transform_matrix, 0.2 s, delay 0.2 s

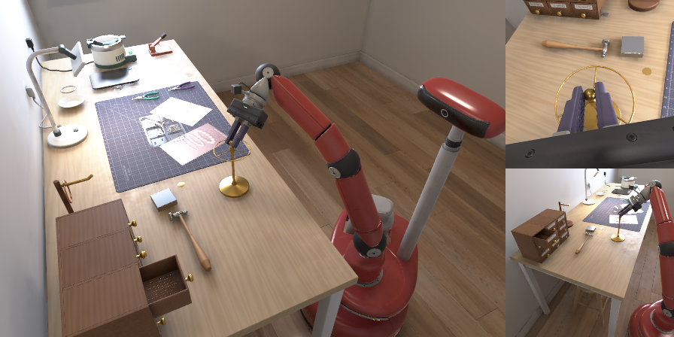R 186 -467 185, 73 -24 -64, -31 -95 1, 15. Camera 970 -105 822, -71 -27 -65, -35 94 -1
matrix: 0.612 -0.311 0.727 0.186 -0.194 -0.950 -0.243 -0.467 0.766 0.008 -0.643 0.185; gripper: 0.015

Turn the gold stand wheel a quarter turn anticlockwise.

matrix: 0.624 -0.247 0.742 0.187 -0.154 -0.969 -0.194 -0.468 0.766 0.007 -0.642 0.184; gripper: 0.040
